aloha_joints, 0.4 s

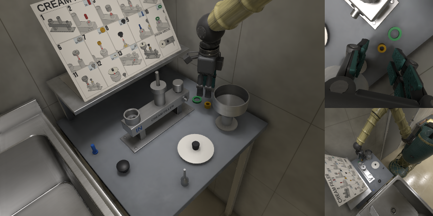R joints 149 24 -12 100 -19 -45 -29, 704 -509 105, 0 0 -100, 34 -94 0, 50. Torso joints 540. Camera 341 87 666, 51 -51 -69, -75 -66 -7
[2.593, 0.421, -0.203, 1.745, -0.336, -0.784, -0.506, 0.44, 0.540]

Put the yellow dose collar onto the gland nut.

[2.525, 0.463, -0.203, 1.745, -0.375, -0.711, -0.562, 0.44, 0.541]
